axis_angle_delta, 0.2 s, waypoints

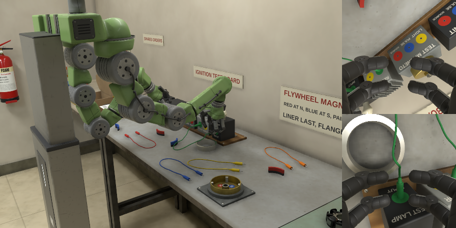R 597 -24 77, 2 37 -93, 1 93 37, 24, tips 18 -20 130, 18 20 130, -18 20 130, -18 -20 130. L 515 220 152, 66 4 -75, 47 77 44, 26, tips 18 21 131, 18 -21 131, -18 -21 131, -18 20 131. Base. Camera -375 -1311 673, 48 82 -30, 85 -52 -5

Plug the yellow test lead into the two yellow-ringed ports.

right position: -2.1 -2.1 2.3; rotation: -0.35 -0.91 -0.23 6.6; gripper: 2.4; thumb: 0.0 0.0 0.0; index: 0.0 0.0 0.0; middle: 0.0 0.1 0.0; ring: 0.0 0.0 0.0
left position: -0.8 -1.4 0.3; rotation: -0.94 0.02 -0.33 1.5; thumb: 0.1 -0.1 0.0; index: 0.0 0.0 0.0; middle: 0.0 0.0 0.0; ring: 0.0 -0.1 0.0
base: 0.0 0.0 0.0
